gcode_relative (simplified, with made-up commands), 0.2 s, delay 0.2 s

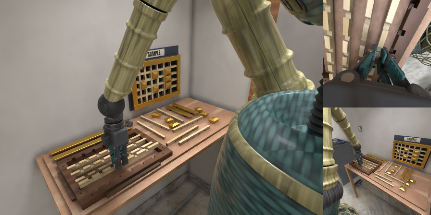R 574 -33 61, 0 0 -100, -97 23 0, 12. Camera 96 335 533, 55 -73 -41, -81 -59 -3

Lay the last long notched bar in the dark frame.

G91 G1 X0.2 Y-0.8 Z-8.7 A0.0 B0.0 C0.0 S0.0
